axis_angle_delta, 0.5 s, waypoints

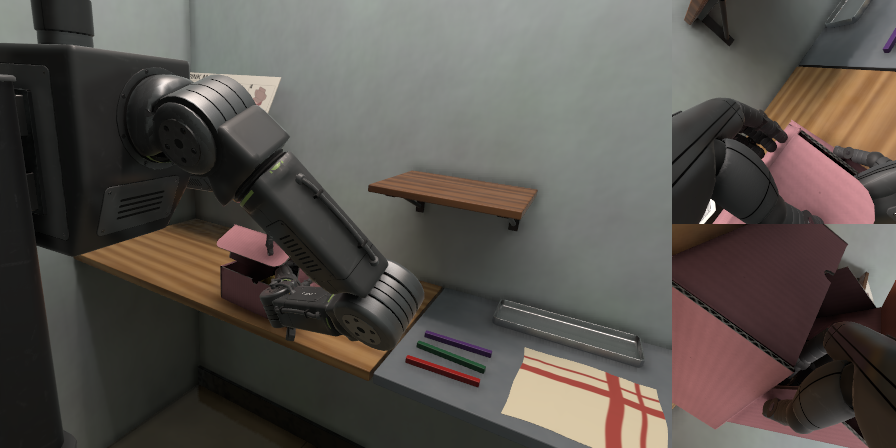R 483 -133 105, 96 -23 -14, 24 97 0, 3, tips 13 31 105, 19 46 105, 3 47 105, -11 46 102, -24 45 92. L 455 -94 190, 10 -5 -99, -88 47 -11, 68, tips 13 1 104, 18 -80 105, 3 -79 105, -11 -79 102, -23 -78 91. Base. Camera -332 -563 528, 87 39 -29, 42 -90 7

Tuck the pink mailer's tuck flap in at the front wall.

right position: -5.6 -0.5 0.1; rotation: 0.72 -0.66 0.20 0.1; gripper: 5.3; thumb: 0.0 -2.7 0.0; index: -0.1 2.8 0.0; middle: 0.0 2.7 0.0; ring: 0.1 2.6 0.0; little: 0.1 2.9 0.0
left position: 0.0 0.0 0.0; gripper: 6.7; thumb: 0.0 0.0 0.0; index: 0.0 0.0 0.0; middle: 0.0 0.0 0.0; little: 0.0 -0.2 -0.1
base: 0.0 0.0 0.0
